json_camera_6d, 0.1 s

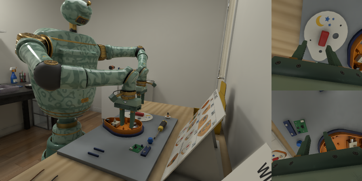R -39 148 705, -5 98 20, -88 -13 46, 38. L 32 86 1065, -4 98 19, -40 16 -90, 56. Base. Camera 1150, 4 -98 -19
{"right": {"position": [-0.039, 0.148, 0.705], "rotation": [-0.475, 0.151, -0.867, -0.879, -0.133, 0.459], "gripper": 0.038}, "left": {"position": [0.032, 0.086, 1.065], "rotation": [0.917, 0.112, -0.383, -0.397, 0.162, -0.903], "gripper": 0.056}, "base": [0.000, 0.000, 0.000]}

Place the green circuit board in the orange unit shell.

{"right": {"position": [-0.022, 0.172, 0.665], "rotation": [-0.495, 0.141, -0.857, -0.868, -0.128, 0.480], "gripper": 0.038}, "left": {"position": [0.032, 0.086, 1.065], "rotation": [0.917, 0.112, -0.383, -0.397, 0.162, -0.903], "gripper": 0.056}, "base": [0.000, 0.000, 0.000]}
